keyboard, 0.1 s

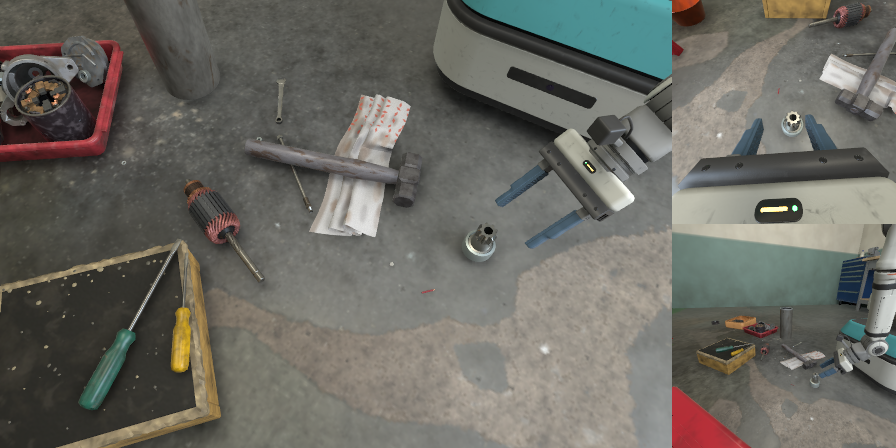R 249 533 284, -66 70 -29, -42 -2 91, 60. Camera 646, -1 89 46, 100 1 0

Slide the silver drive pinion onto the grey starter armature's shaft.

> d6 f3 w3 k1 e3 j3
